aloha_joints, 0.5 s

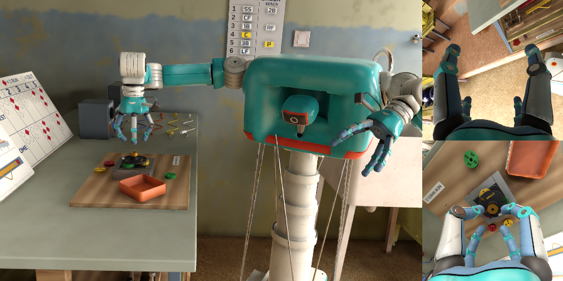R joints 57 70 -38 97 86 -103 85, 475 -388 132, 0 1 -100, 66 -75 0, 43, tips 0 -28 123, 28 0 123, 0 28 123, -28 0 123. L joints 27 47 0 144 -112 92 -65, 391 213 184, 53 -50 -68, -62 -78 9, 126, tips 0 73 123, 73 0 123, 0 -73 123, -73 0 123. Torso joints 382. Base. Camera 1251 310 431, -84 -47 -28, -50 86 5
[0.474, 0.822, 0.002, 2.510, -1.958, 1.611, -1.137, 1.00, 0.000, 0.073, 0.123, 0.073, 0.000, 0.123, 0.000, -0.073, 0.123, -0.073, 0.000, 0.123, 0.997, 1.213, -0.667, 1.690, 1.492, -1.803, 1.489, 0.34, 0.000, -0.028, 0.123, 0.028, 0.000, 0.123, 0.000, 0.028, 0.123, -0.028, 0.000, 0.123, 0.382, 0.000, 0.000, 0.000]

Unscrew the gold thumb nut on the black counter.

[0.474, 0.822, 0.002, 2.510, -1.958, 1.611, -1.136, 1.00, 0.000, 0.073, 0.123, 0.073, 0.000, 0.123, 0.000, -0.073, 0.123, -0.073, 0.000, 0.123, 0.965, 1.205, -0.671, 1.691, 1.469, -1.776, 1.622, 0.19, 0.000, -0.023, 0.122, 0.021, 0.000, 0.121, 0.000, 0.021, 0.121, -0.021, 0.000, 0.121, 0.382, 0.000, 0.000, 0.000]
